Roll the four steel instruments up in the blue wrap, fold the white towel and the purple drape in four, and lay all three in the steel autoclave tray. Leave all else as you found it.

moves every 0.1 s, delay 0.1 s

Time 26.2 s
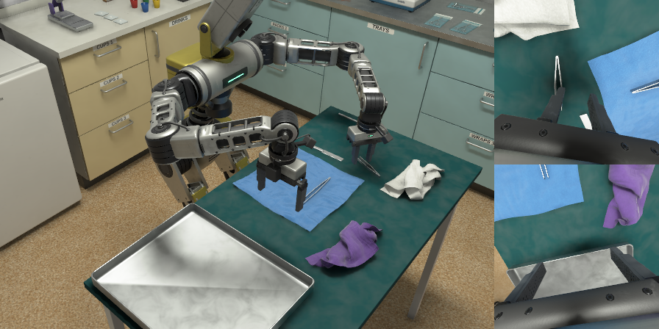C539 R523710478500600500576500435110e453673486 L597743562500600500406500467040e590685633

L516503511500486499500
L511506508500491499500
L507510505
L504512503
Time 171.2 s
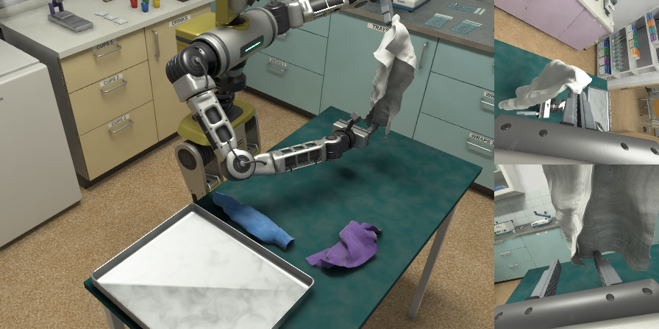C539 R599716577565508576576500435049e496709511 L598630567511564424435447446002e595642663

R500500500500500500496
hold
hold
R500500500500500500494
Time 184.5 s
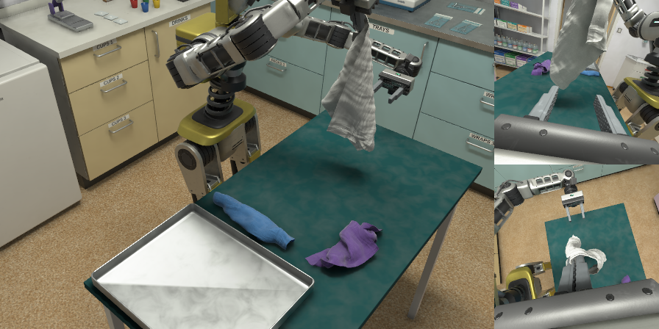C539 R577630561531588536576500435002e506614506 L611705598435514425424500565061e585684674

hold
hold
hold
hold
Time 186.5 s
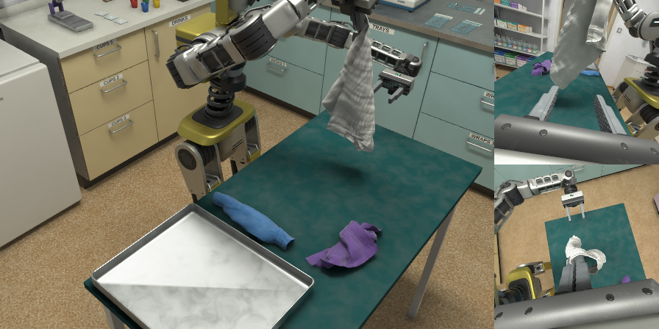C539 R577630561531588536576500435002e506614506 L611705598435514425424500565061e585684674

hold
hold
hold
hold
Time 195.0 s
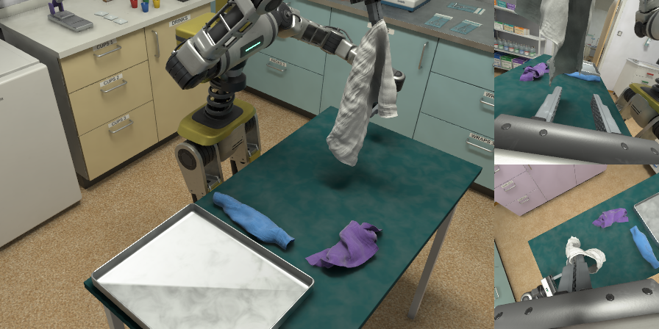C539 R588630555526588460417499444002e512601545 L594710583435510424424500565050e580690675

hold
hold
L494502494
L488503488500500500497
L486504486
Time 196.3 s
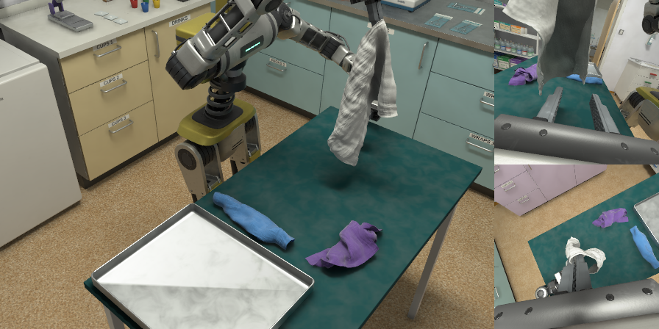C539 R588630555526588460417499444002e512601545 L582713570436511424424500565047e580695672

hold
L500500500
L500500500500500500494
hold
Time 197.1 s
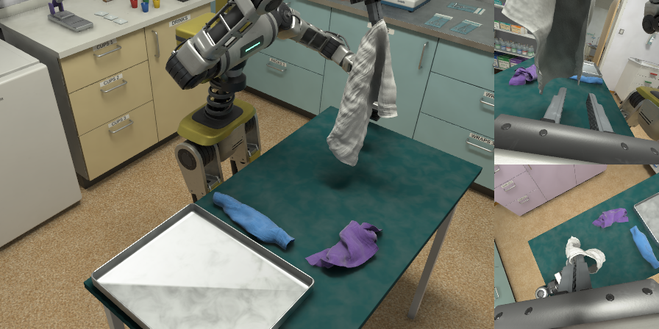C539 R588630555526588460417499444002e512601545 L582713570436511424424500565030e580694672

L500500500500500500494
hold
L500500500500500500494
hold
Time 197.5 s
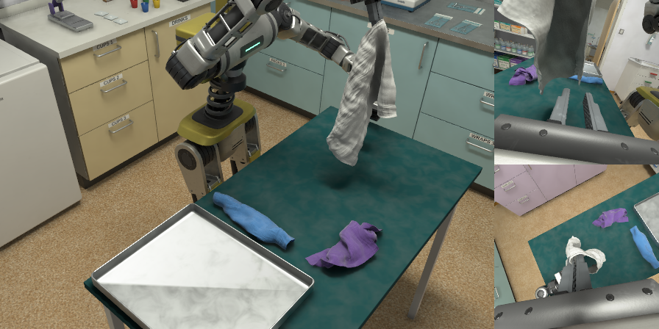C539 R588630555526588460417499444002e512601545 L582713570436511424424500565018e580694672

L500500500500500500494
hold
L500500500500500500496
hold
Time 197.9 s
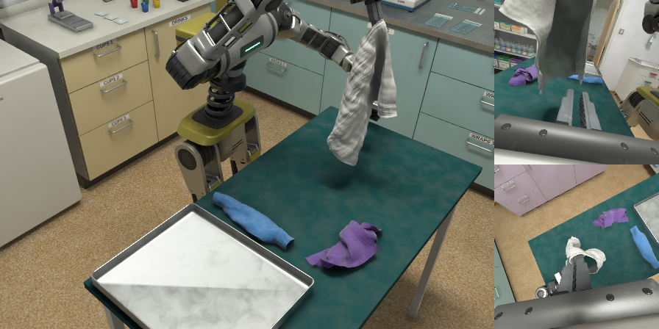C539 R588630555526588460417499444002e512601545 L582713571436511424424500565006e580695672

L500500500500500500497
hold
hold
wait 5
L505494505502500499500
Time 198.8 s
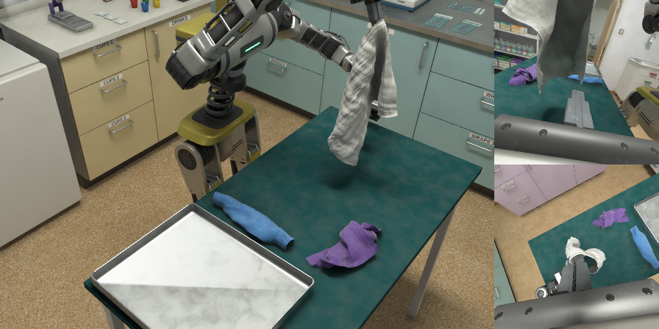C539 R588630555526588460417499444002e512601545 L582713571436511424424500565000e580695672

L509488510503500498500
L511486512503500497500
L511486512503500497500
L512486512503500497500
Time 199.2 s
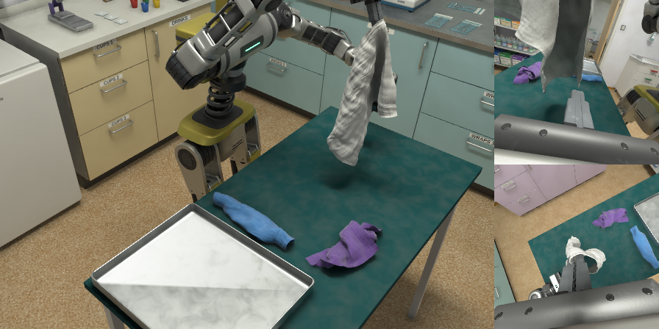C539 R588630555526588460417499444002e512601545 L587707575436517425424500565000e581689676

L511486512504500498500
L511486512504500498500
L511487511503500497500
L506492507
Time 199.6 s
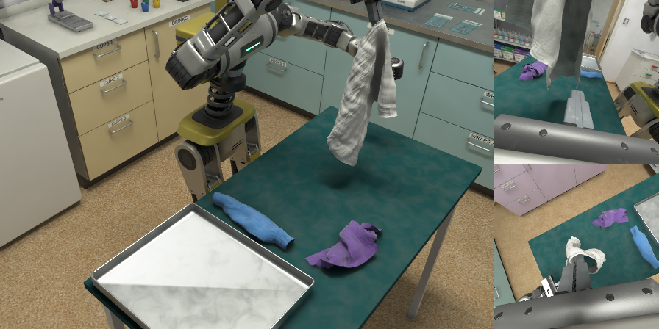C539 R588630555526588460417499444002e512601545 L592701580437524426424500565000e582684678

L502497502
hold
hold
L498503498499500501515
L496506497498500502531
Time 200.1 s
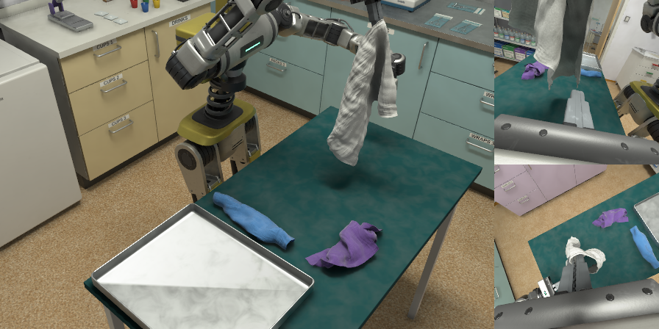C539 R588630555526588460417499444002e512601545 L592700581437524426424500565000e582684678

L495507497498500502500
L495506496498500502515
L494506495497500502500
L494506494497500502500
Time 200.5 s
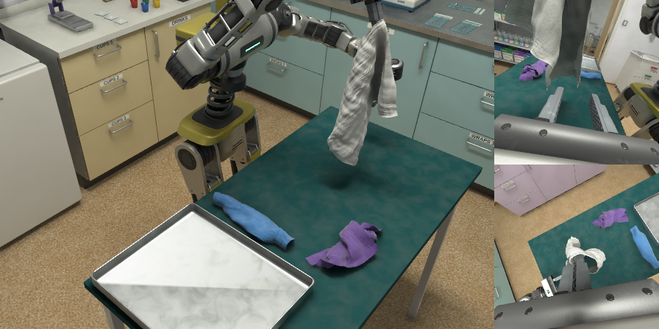C539 R588630555526588460417499444002e512601545 L590703579436519425424500565046e581687677

L492505491498500502500e500503497
L490504489498500502497
L489504487498500502500
L488504486498500502497
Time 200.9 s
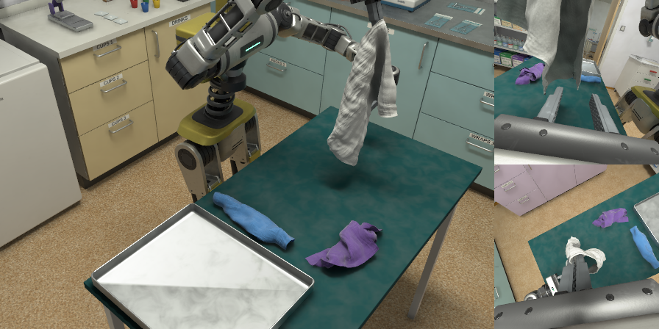C539 R588630555526588460417499444002e512601545 L587705576436515425424500565045e581688676

L488503486498500502500
L489503487498500501500
L493503492
L497501497
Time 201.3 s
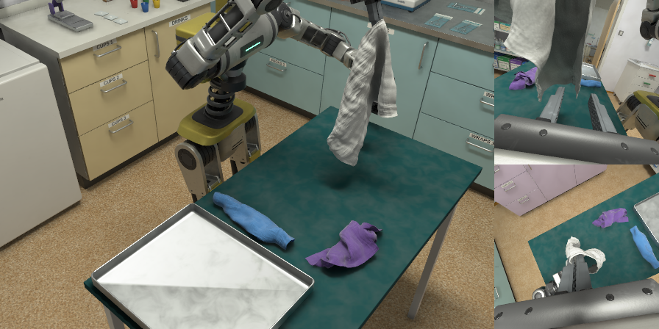C539 R588630555526588460417499444002e512601545 L581707570436511424424500565042e580692673

hold
hold
L500496499
L498492498500500501496
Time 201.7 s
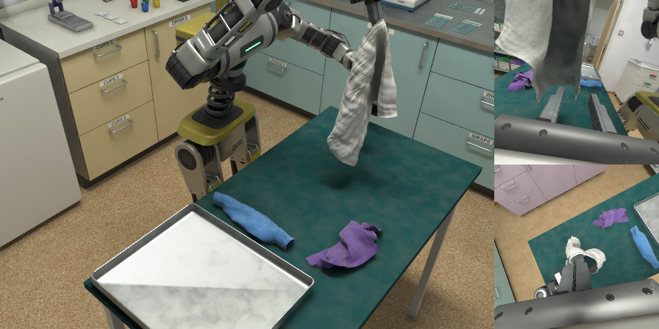C539 R588630555526588460417499444002e512601545 L581707569436511424424500565042e580693673

L497491497
L498490497499500500494
L498490498
L498491498
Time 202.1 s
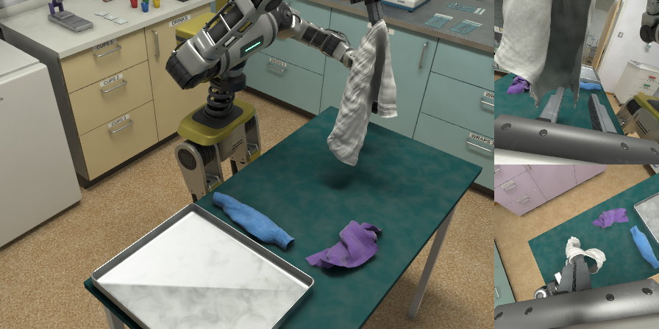C539 R588630555526588460417499444002e512601545 L580703568436510424424500565035e581692673

L499495498
hold
hold
L500500500500500500494
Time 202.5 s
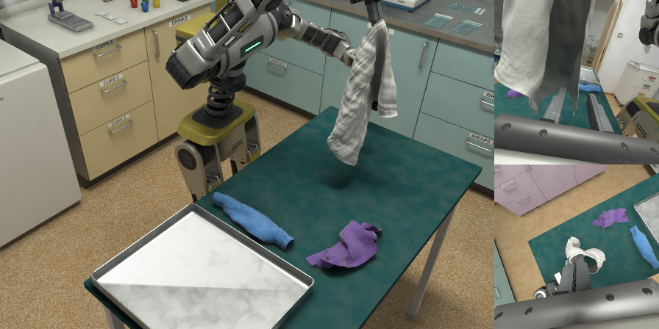C539 R588630555526588460417499444002e512601545 L579701567436510424424500565036e581692673

hold
L500500500500500500494
hold
L500500500500500500494
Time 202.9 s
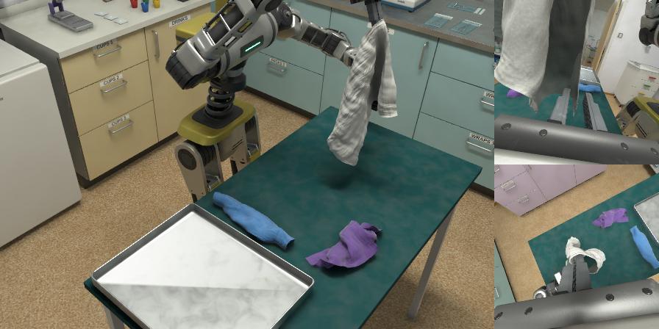C539 R588630555526588460417499444002e512601545 L579701567436510424424500565024e581692673

hold
L500500500500500500494
hold
L500500500500500500496
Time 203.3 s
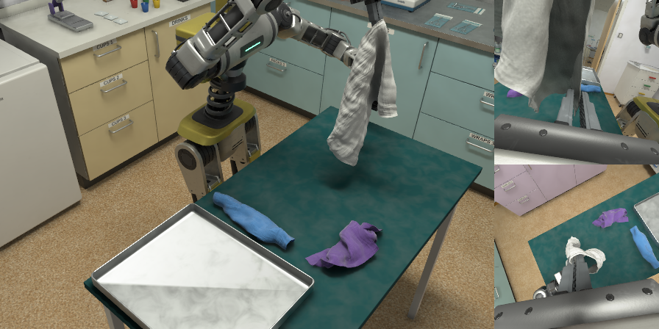C539 R588630555526588460417499444002e512601545 L579701567436510424424500565012e581692673

hold
L500500500500500500497
hold
hold
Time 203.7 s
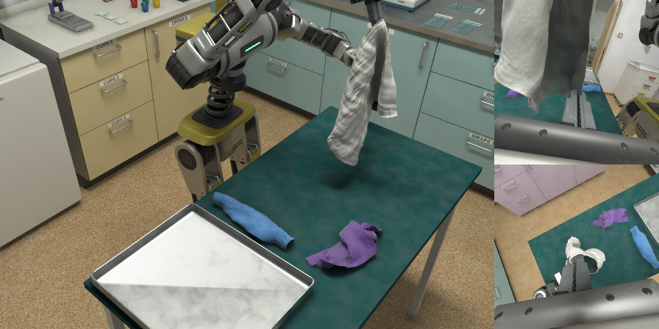C539 R588630555526588460417499444002e512601545 L579701567436510424424500565002e581692673

hold
hold
L500500500500500500504
hold
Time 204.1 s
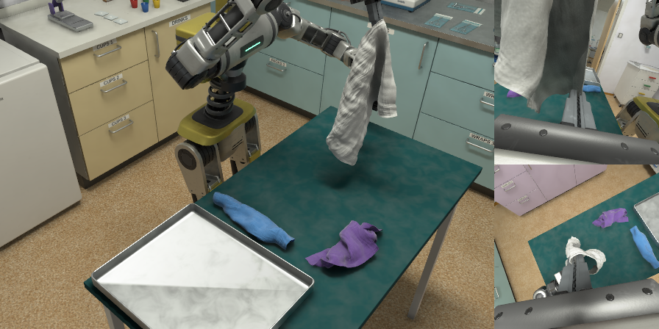C539 R588630555526588460417499444002e512601545 L579701567436510424424500565002e581692673

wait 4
R497503501500494501500 L502495506503500497500
R493506503500488501500e489491484 L505489512507500495500
R490507504501486501500e487491482 L506486514508500494500
R490508504502486502500e489494482 L506487514508500494500
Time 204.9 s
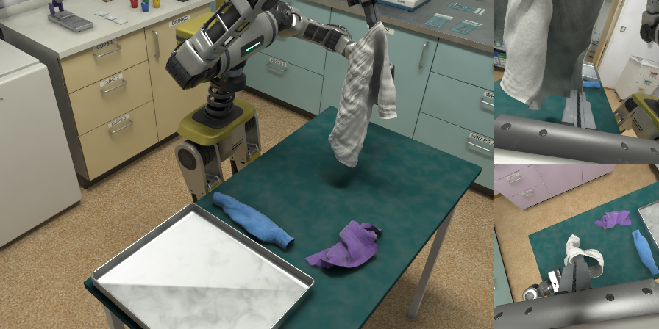C539 R586632556530588464425499434002e510599541 L581698570436518425424500565002e582688675

R492508504501486502500e492496482 L507487513507500494500
R493507504501487502500e493498483 L507487513507500494500
R492507504501487502500 L506488514508500494500
R491507504501486502500 L506488514508501494500
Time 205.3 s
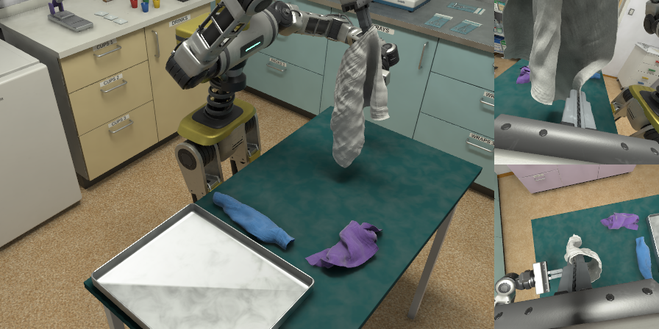C539 R582636558535590473442498418002e505597532 L584691577439535428424500564002e583678680

R491508503501486501500 L506487513507501494500
R492508503501486501500 L506487513507500494500
R492507504501486502500 L506487514508500494500
R492507504501486502500 L506487514508500493500
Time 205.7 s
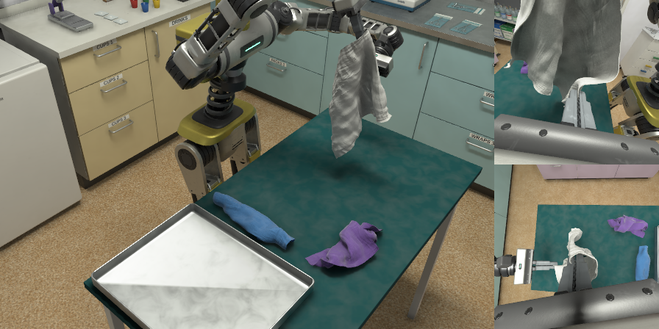C539 R578639559538591482462498408002e502598524 L587686583443549434424499565002e584672682

R492508503501487502500 L506487513507500494500
R492507503501487502500e495503487 L507488513507500494500
R492507504501486502500 L507488513508500494500
R491507504501486501500 L506488514508500494500
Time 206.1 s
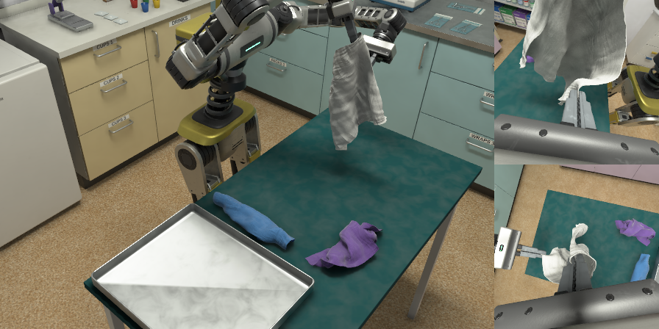C539 R575643561538592492482499402002e500600518 L590680589449561440424500564002e585667683

R491508504501486501500 L506488514507500494500
R491509504501486502500 L505489514507501494500
R491511505500486503500 L505492516508500493500
R491512506499487504500 L504494518509500493500
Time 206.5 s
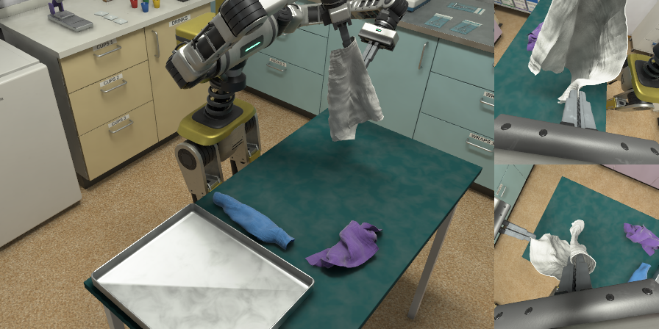C539 R571647563536593501504499400002e500604512 L592675596456573447424500565002e585664683

R490513507498487504500 L504496519509500493500
R489513507498486504500e502505495 L504497519509500493500
R489513507499486503500e502505495 L503497519509500493500
R489514507499486504500e503507495 L503497520509501493500
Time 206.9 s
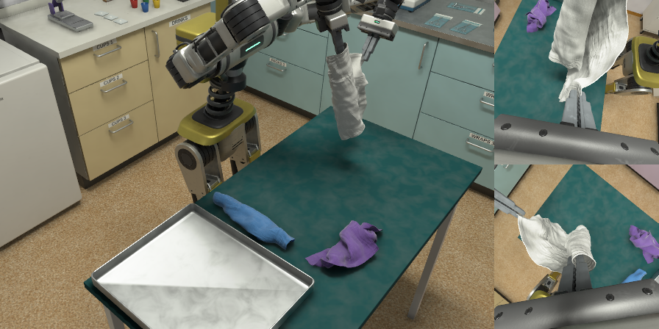C539 R567652566531595505522498402002e501606510 L594674603463582457423500564002e585662684

R489515506498486504500 L503498520509501493500
R490514507498486504500 L504498520509500493500
R490514507498486504500 L504497519508500493500
R489514507498486504500 L503497519508500493500
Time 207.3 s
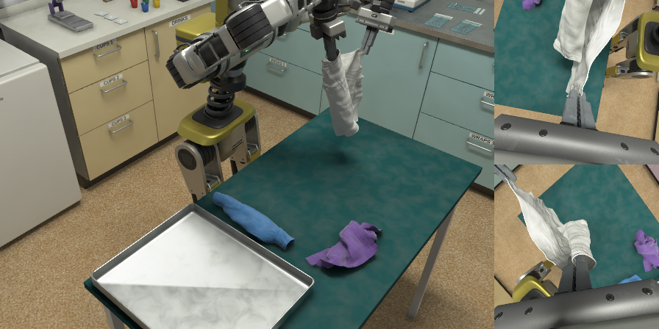C539 R561659569523597509545497411002e504610508 L596672613474592470424500565002e583659686

R489514507498486503500 L503497520509500493500
R489513507499486503500 L504497520509500493500
R489514507499486504500 L504497519509500493500e497493505
R490513507498486504500e504504500 L503498519509500493500e493487508
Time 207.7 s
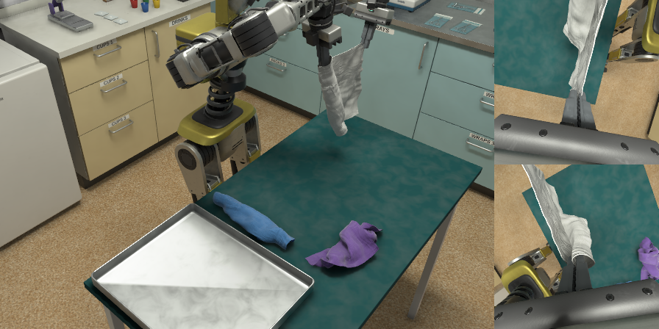C539 R557665572516598511563498423002e507614507 L598671622485597482424500565002e582657687

R491511506498488503500e505504503 L503498517508500494500e492485509
R492510505498491503500 L503498514506500495500e492488507
R493509503499492503500e503501501 L503498512505500495500e493489507
R495506500499495502500e503505500 L503499509504500497500e495492505
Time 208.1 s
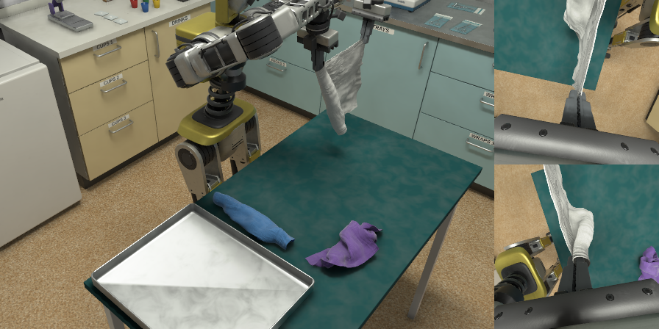C539 R554670576511599512575500434002e509615508 L598670628493599492424500565002e579651691

R496503497498498502500
hold
hold
R498500497
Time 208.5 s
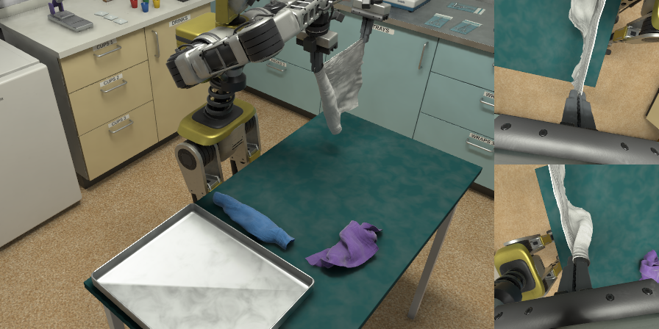C539 R553670576510599512576500436002e510617508 L598670629493600493424500565002e578650691

hold
hold
hold
hold
